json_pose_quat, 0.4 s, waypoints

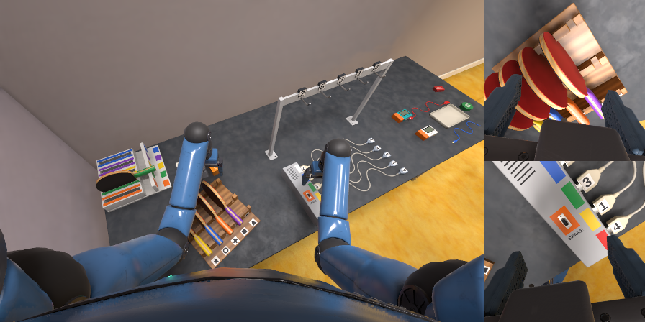R 501 -292 198, 0 0 -100, 0 -100 0, 94. L 504 146 257, 0 0 -100, 0 -100 0, 94. Base. Camera 101 3 977, 53 1 -85, 3 -100 0
{"right": {"position": [0.501, -0.292, 0.198], "rotation": [0.000, -1.000, 0.000, 0.000], "gripper": 0.094}, "left": {"position": [0.504, 0.146, 0.257], "rotation": [0.000, -1.000, 0.000, 0.001], "gripper": 0.094}, "base": [0.000, 0.000, 0.000]}

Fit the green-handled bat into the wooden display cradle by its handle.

{"right": {"position": [0.500, -0.292, 0.198]}, "left": {"position": [0.504, 0.145, 0.258], "rotation": [0.000, -1.000, 0.000, 0.000]}, "base": [0.003, 0.005, -0.032]}
